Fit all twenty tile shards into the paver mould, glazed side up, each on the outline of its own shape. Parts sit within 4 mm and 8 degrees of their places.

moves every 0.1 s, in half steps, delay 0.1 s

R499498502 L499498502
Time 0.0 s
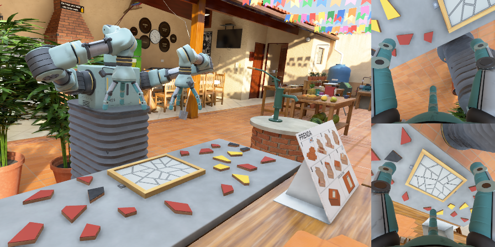C513 R440541498500600500566500575142t500418647i571541647m429541647e382505467 L498548555500600500434500425142t500582647i571459647m429459647e524499620

B501501504
B504505513
B508510526
B513515540
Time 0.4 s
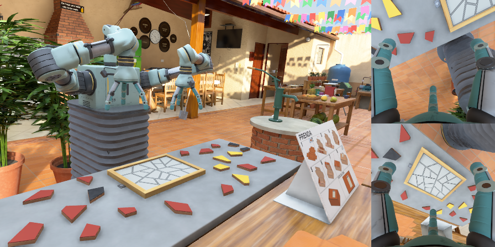C513 R445541500500600501563499578142t500418647i571541647m429541647e389505467 L501548559500600501437501423142t500582647i571459647m429459647e525499625

B516519552
B519523562
B521526569
B523528575
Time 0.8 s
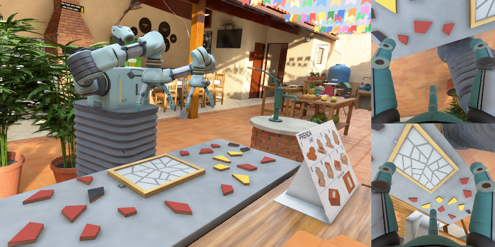C513 R475542512500600500549500587142t500418647i571541647m429541647e425505470 L520549580500600500451500413142t500582647i571459647m429459647e531499649

B523530578
B523530578
B523529576
B522527572
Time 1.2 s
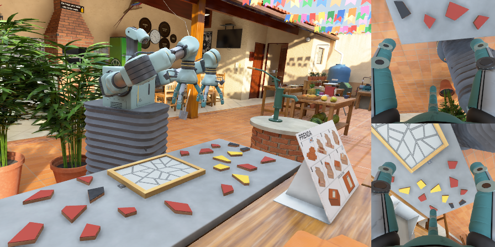C513 R508541536500600500528500596142t500418647i571541647m429541647e468505484 L537548612500600500472500404142t500582647i571459647m429459647e533499682

B520524565
B517521556
B513517545
B510512532
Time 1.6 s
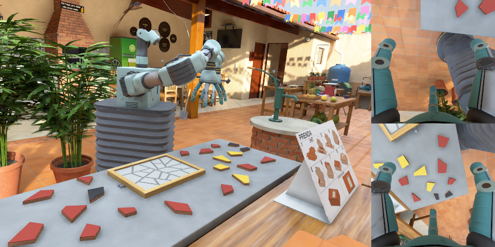C513 R529541559499600500512500599142t500418647i571541647m429541647e498505500 L545549639500600500488500401142t500582647i571459647m429459647e528499706

B506506519
hold
hold
hold
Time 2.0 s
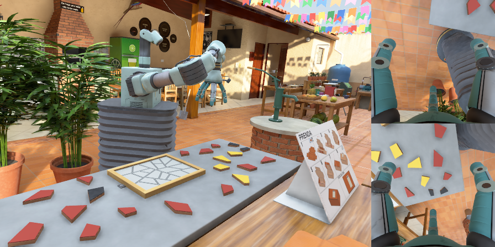C513 R533541563500600500508500600142t500418647i571541647m429541647e504505503 L545548643500600500492500400142t500582647i571459647m429459647e527499711

hold
hold
R494504492500502500500t500502500i498499500m502499500 L496500517500498500500
R483510470500506500500t500511500i491495500m509495500 L492498532498494499500
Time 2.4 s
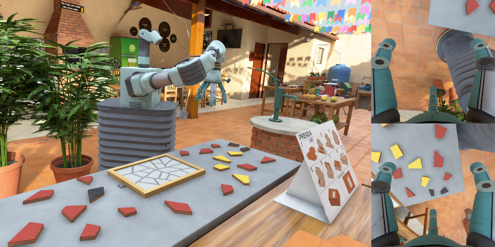C513 R532542563500600500508500600142t500419647i570541647m430541647e504506503 L545548644500600500492500400142t500582647i571459647m429459647e527499711

R464524436500512500500t500512500i490494500m510494500 L483496564498488499500
R449536405500518500500t500511500i491495500m509495500 L477496593498480499500
R437546382500524500500t500507499i491495499m509495499 L472496620500476500500
R433552368500528500500t500506500i491495500m509495500 L469498633500474500500
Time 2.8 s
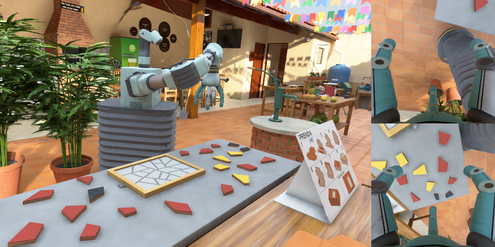C513 R526547550500600500517500599120t500432647i559534647m441534647e493511492 L543548656500600499501499400142t500582647i571459647m429459647e521501723

R430554363500528500500t500505500i491495500m509495500 L471498632502474501500
R426556360499528502500t500506500i490494500m510494500 L472498620502476501500
R426556360499528502500t500507500i490494500m510494500 L480498593502480501500
R428558359499528502500t500508500i490494500m510494500 L485498565
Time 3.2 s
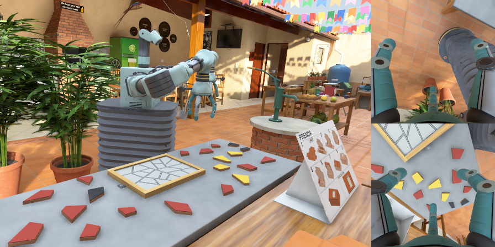C513 R515556527500600501532499595097t500440647i547527647m453527647e469519478 L539548676500600500514500401142t500582647i571459647m429459647e508503738

R428558359498528499500t500508500i490494500m510494500 L492498535500492500500
R428558359498528499500t500508500i490494500m510494500
R428556359497528500500t500508500i490494500m510494500 L498498506
R428556359499528502500t500508500i489494500m511494500
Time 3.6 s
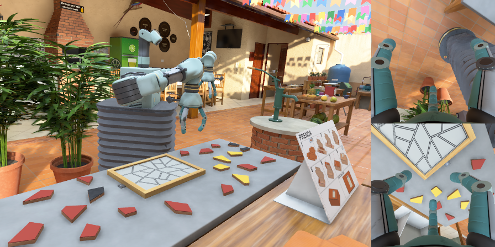C513 R503566504500600501547499588073t500449647i536521647m464521647e442525473 L538548681500600499518499402142t500582647i571459647m429459647e505504741

R429556360499528502500t500511500i490494500m510494500
R428556362500528500500t500512500i495497500m505497500
R428556362497528500500t500512500i496498500m504498500e402516514 Le503498497
R426556360497528500500t500512500e415518518
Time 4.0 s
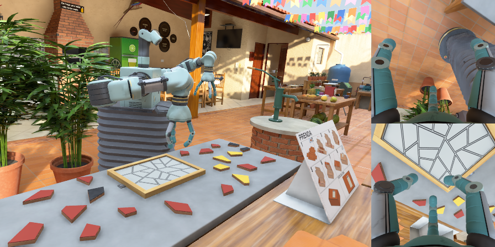C513 R492576482500600501560499580051t500463647i527516647m473516647e422528475 L538548681500600500518500402142t500582647i571459647m429459647e505504741

R428556359497528500500t500502499i494496498m506496498
R428556359498528499500t500503500i499499500m501499500
R429556360498528499500t500503499i497498499m503498499
R428556362497528500500t500507498i494497498m506497498
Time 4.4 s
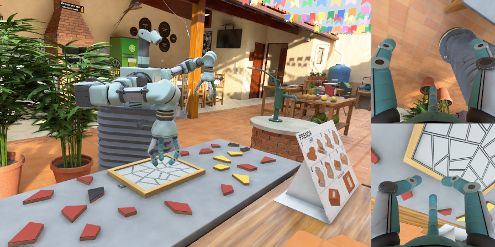C513 R480585458500600501572499569042t500468646i524514646m476514646e412530477 L538548681500600500518500402142t500582647i571459647m429459647e505504741

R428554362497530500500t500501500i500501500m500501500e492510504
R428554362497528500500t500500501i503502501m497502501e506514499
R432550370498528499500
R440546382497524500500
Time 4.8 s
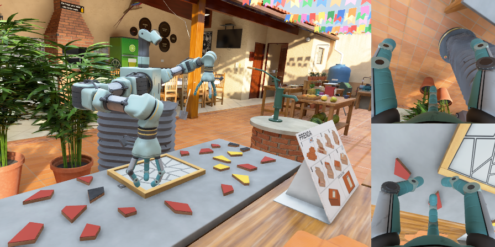C513 R468595436500600501582500557042t500470647i524514646m476514646e412532478 L538548681500600500518500402142t500582647i571459647m429459647e505504741

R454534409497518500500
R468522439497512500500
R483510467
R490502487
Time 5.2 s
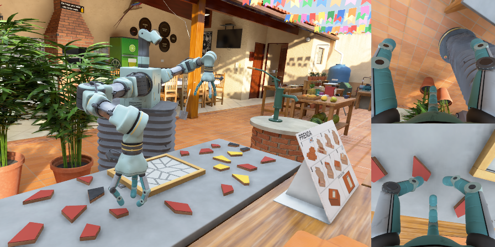C513 R462600423500600500587500550043t500471647i525515647m475515647e416532476 L538548681500600500518500402142t500582647i571459647m429459647e505504741

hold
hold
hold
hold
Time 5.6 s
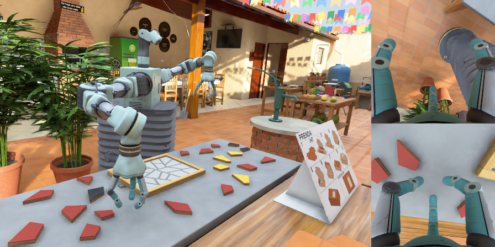C513 R462600423500600500587500549043t500471647i525515647m475515647e417532476 L538548681500600500518500402142t500582647i571459647m429459647e505504741

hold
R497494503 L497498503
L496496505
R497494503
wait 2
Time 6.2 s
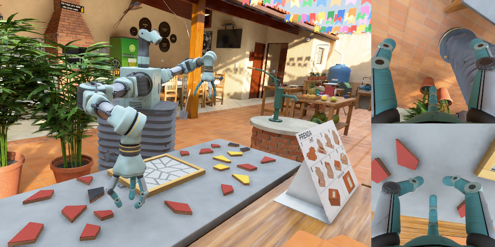C513 R462600423500600500587500549043t500471647i525515647m475515647e416532476 L538548681500600500518500402142t500582647i571459647m429459647e504504742

hold
R484484497
R465474492500498500500
R433478480500496500500
R411494472501492498500e474504507
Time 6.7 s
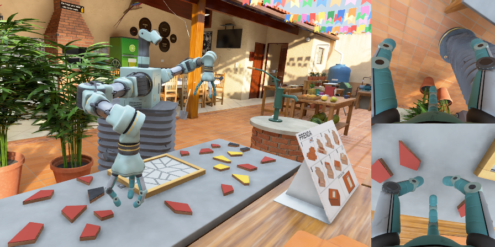C513 R459598422500600500587500550043t500471647i525515647m475515647e414531477 L538548681500600500518500402142t500582647i571459647m429459647e504504742

R412510471
R433516478500494500500
R461514488
hold
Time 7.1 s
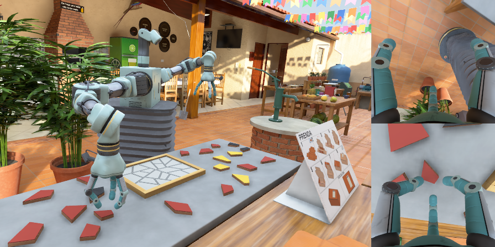C513 R446599417500600500585500553043t500471647i525515647m475515647e411532478 L537548681500600500518500402142t500582647i571459647m429459647e504503742

hold
R497496503500500500500
hold
hold
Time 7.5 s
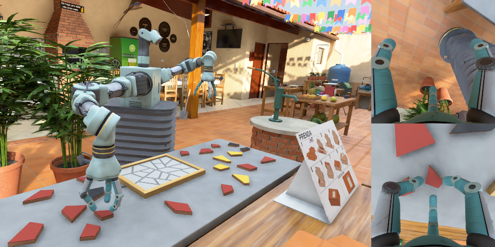C513 R445600417500600500585500553043t500471647i525515647m475515647e411532478 L538548681500600500518500402142t500582647i571459647m429459647e504504742

R497516500
R497536500500498500500
R498542499
R499534502t500505500i496498500m504498500
R499518502i496497500m504497500
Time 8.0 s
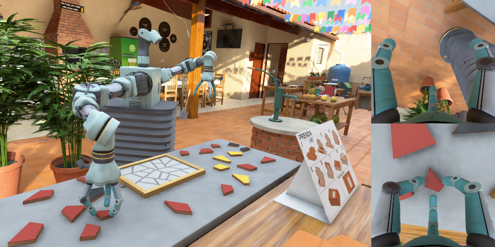C513 R445605417500600501584500554043t500471647i525515647m475515647e412534478 L538548681500600500518500402142t500582647i571459647m429459647e504504742

Rt500505500i496497500m504497500
Rt500505500i496497500m504497500
Rt500505500i495497500m505498500
Rt500503500i498499500m505498500
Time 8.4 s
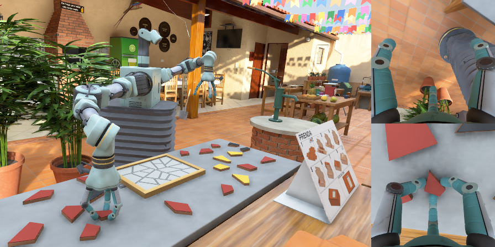C513 R445607417500600500584500554032t500477647i521512647m479512647e412535478 L538548681500600500518500402142t500582647i571459647m429459647e504504742

Rt500503498i496498498m504498498
Rt500506497i492496496m507496496
R499496502
R500482503
R501468506
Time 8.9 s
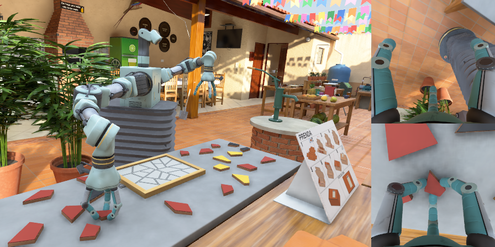C513 R445607417500600500584500554030t500478646i520512647m480511646e412535478 L538548681500600500518500402142t500582647i571459647m429459647e504504742

R503456518500498500500
R507450535500494500500
R516448568500488500500e444490521
R525454601498482499500
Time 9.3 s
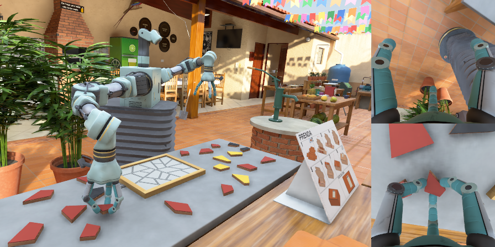C513 R446601420500600500583500556030t500478646i520512647m480511646e407532479 L538548681500600500518500402142t500582647i571459647m429459647e504504742

R532466631498478499500
R536480647500474500500e431498533
R538490654501472498500e444502529
R541496657503472500500e461508522
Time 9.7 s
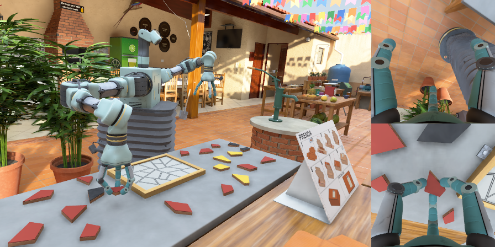C513 R451596440500600499576501565030t500478646i520512647m480511646e395532485 L538548681500600500518500402142t500582647i571459647m429459647e504504741

R541498657503472500500e474508515
R541500657503472500500e484512510
R540500658503472500500e495512503
R539500655501472498500e508510496
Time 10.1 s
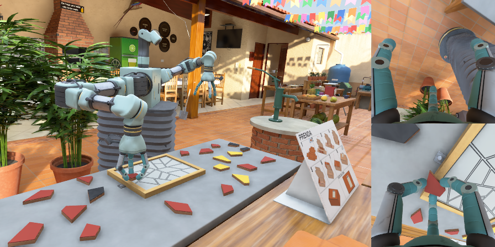C513 R458596465500600500564500576030t500478646i520512647m480511646e392533487 L538548681500600500518500402142t500582647i571459647m429459647e504504741

R537502649501474498500e519510490
R533504632501476498500e531508484
R526506603503480500500e531504482
R516506571e528504485
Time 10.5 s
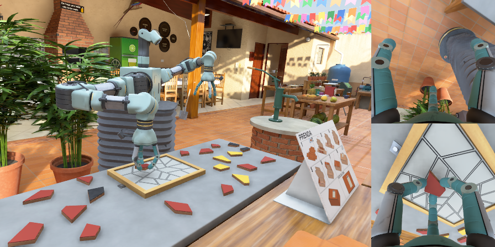C513 R465597488500600500553500585030t500478646i520512647m480511646e395534485 L538548681500600500518500402142t500582647i571459647m429459647e504504741

R508506540502492501500i493495497m507498498e517502489
Re509506495
hold
hold
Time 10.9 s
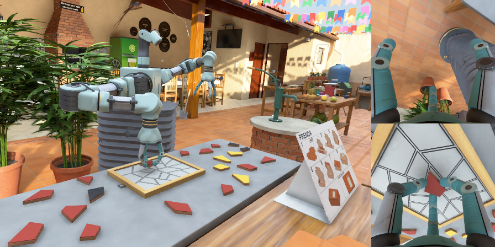C513 R467598495500600500549500587030t500478646i520511647m480512646e397535484 L538548681500600500518500402142t500582647i571459647m429459647e504503741

hold
hold
R500506500498502499500t500504499i494496498m506497498
R500514500m505498498
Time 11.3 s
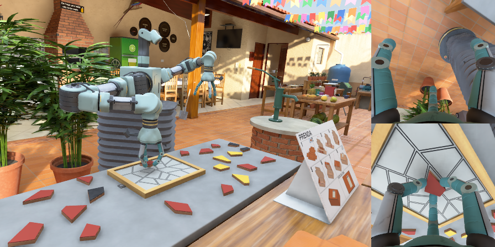C513 R467598495500600500549500587030t500478646i521511647m480512646e397535484 L538548681500600500518500402142t500582647i571459647m429459647e504503742

R500522500i495497498
R499526502m504498499
R499522502t500503499
R499516502i496498498m503499499
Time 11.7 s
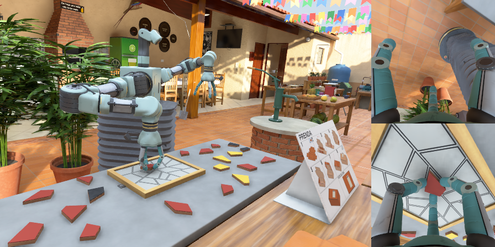C513 R467603495500600500549500587030t500478647i521512647m480512647e398536484 L538548681500600500518500402142t500582647i571459647m429459647e504503742

Rt500501500i499499500m501499500
Rt500499500i501500500m500500499
Rt500498500i502501500m498501500
Rt500496500i503502500m497502500
Ri503502500m497502500
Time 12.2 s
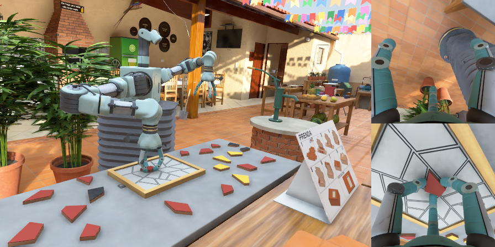C513 R467604495500600500549500587033t500476647i522512647m479512647e398536484 L538548681500600500518500402142t500582647i571459647m429459647e504503742

Rm498501500
hold
R497496500
R497486500i501500500
R500472503t500499500
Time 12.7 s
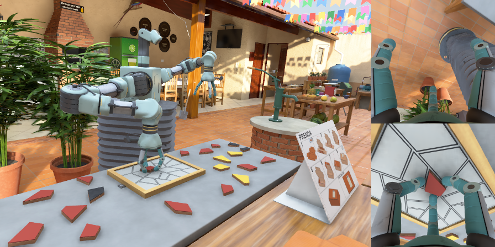C513 R467604494500600500549500587039t500473647i525514647m476514647e398536484 L538548681500600500518500402142t500582647i571459647m429459647e504503742

R512460510499494502500i499500500
R531454518499482502500t500496500i502502500m497502500
R566462537500462500500t500490500i508505500m491505500
R600474552500444500500i508505500
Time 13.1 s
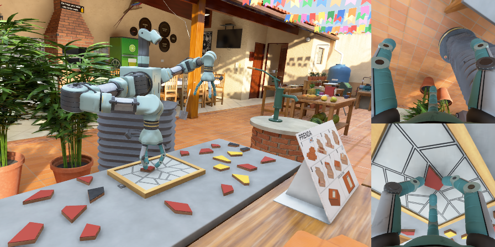C513 R470598496500600499545501589042t500471647i525514647m475514647e403534481 L538548681500600500518500402142t500582647i571459647m429459647e504503742

R625486568500430500500
R640492578502422501500
R645496585503418500500
R644498589503416500500
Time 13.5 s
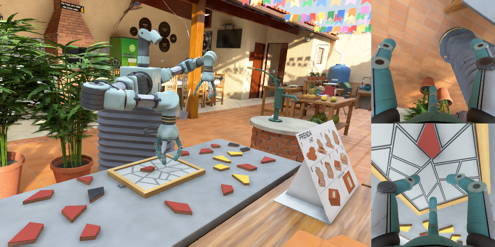C513 R490596506499600499508501600059t500463647i533519647m468518647e433529473 L538548681500600500518500402142t500582647i571459647m429459647e504503742

R643498591501414498500
R642496595500414497500
R641496597501416498500e689480548
R639496598501416498500e679480561
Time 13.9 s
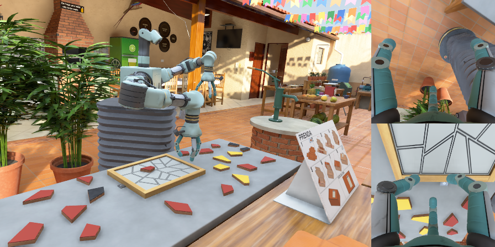C513 R514596520499600500461500592059t500463647i533519647m468519647e465526477 L538548681500600500518500402142t500582647i571459647m429459647e504503742

R639496598501416498500e668480573
R638496600501416498500e660480587 Le505506497
R636496603501416498500
R633500606501416498500
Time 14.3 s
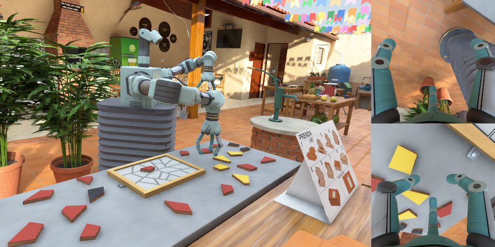C513 R537596536499600501423499564059t500463647i533519647m468519647e491523489 L538548681500600500518500402142t500582647i571459647m429459647e504504742

R632498607500414497500
R628502609500416497500
R619508604500420497500
R605512596501428498500
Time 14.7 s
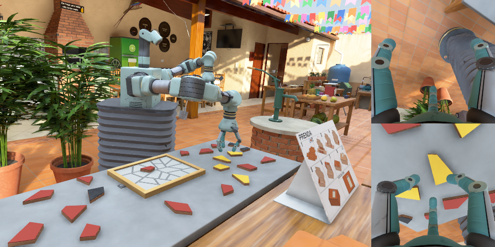C513 R559596553499600500402499522059t500463647i533519647m468519647e512522508 L538548681500600500518500402142t500582647i571459647m429459647e504504742

R582516574501444498500
R556516552501460498500
R529512527
hold
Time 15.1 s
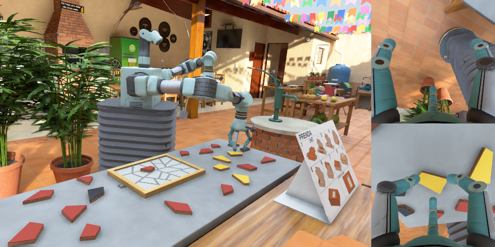C513 R573599565499600500400499491059t500463647i533519647m468519647e520523521 L538548682500600499518499402142t500582647i571459647m429459647e504504742

hold
R498498499
hold
hold
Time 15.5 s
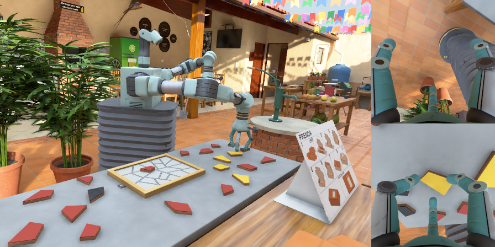C513 R574600566500600500401500488059t500463647i533519647m468519647e521524522 L538548681500600499518499402142t500582647i571459647m429459647e504504742

hold
hold
R495498496
R497498495
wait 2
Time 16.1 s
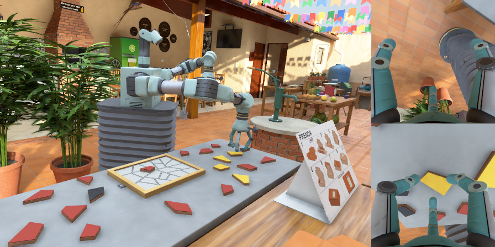C513 R573600566500600500401500489059t500463647i533519647m468519647e521524522 L538548681500600499518499402142t500582647i571459647m429459647e504504742

hold
hold
R493518502
R492536504498498499500
R492544504
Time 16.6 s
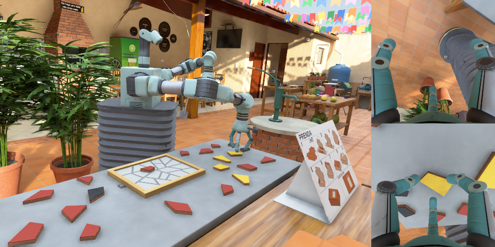C513 R573602566500600500401500488059t500463647i533519647m468519647e521525522 L538548681500600499518499402142t500582647i571459647m429459647e504504742

R495536503t500505500i496498500m504498500
R497520500t500506500i495497500m505497500
R497510500t500506500
Rt500506500i495497500m505497500
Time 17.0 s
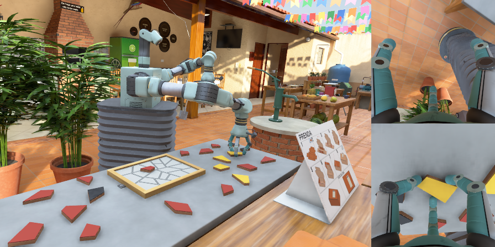C513 R573607566500600500401500488050t500468647i529517647m472516647e521528522 L538548681500600499518499402142t500582647i571459647m429459647e504504742

Rt500506500i495497500m505497500
Rt500501500i495497500
Rt500503499i496498499m504498499
Rt500506498i492496497m508496497
R498496499
R498484499t500505498
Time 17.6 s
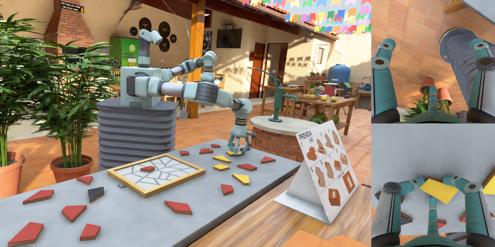C513 R573607566500600500401500488042t500473647i526514647m474514647e521528522 L538548681500600499518499402142t500582647i571459647m429459647e504504742

R497468497
R486454488501496498500
R472448474500490500500
R447446445502480501500i492498497
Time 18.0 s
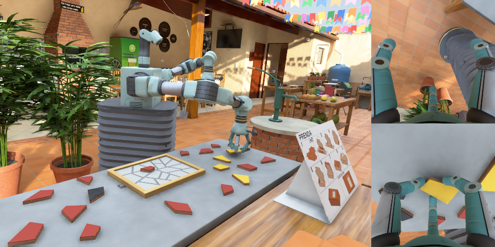C513 R571602565500600500401500486041t500474646i526514647m474514646e520525520 L538548681500600499518499402142t500582647i571459647m429459647e504504742

R422450419500470503500
R400464398502462504500
R385480388502458504500
R379492386503456505500i493498498m508498497
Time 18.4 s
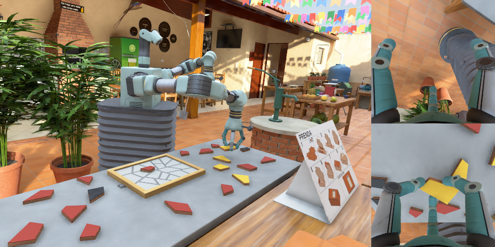C513 R558596551499600500405499468040t500474646i525514646m474514646e508519504 L538548681500600499518499402142t500582647i571459647m429459647e504504742

R376496386502456504500
R375498390501454506500
R373498394501454506500
R370498397503454505500t500502499
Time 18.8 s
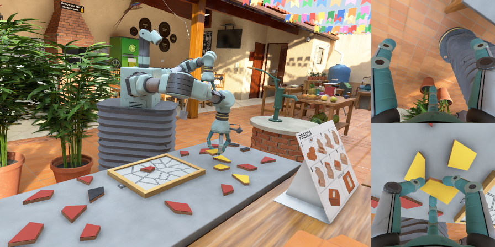C513 R537596533497600501417498445040t500474646i526514646m474514646e488518487 L538548681500600499518499402142t500582647i571459647m429459647e504504742

R369498398503454505500
R366498398503454505500m508498498
R366498401502454504500
R364498404503454505500
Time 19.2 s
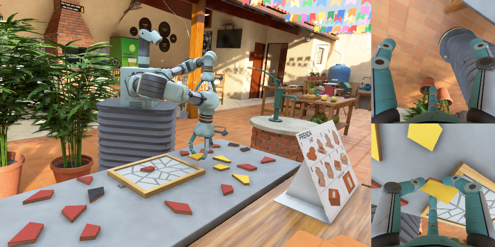C513 R516596516494600502434497425041t500474646i526514646m474514646e462521476 L538548681500600499518500402142t500582647i571459647m429459647e504504742

R363498409505454504500t500502500
R361500410505454504500m509498497
R362500413505456504500i492499498
R368502418502458504500
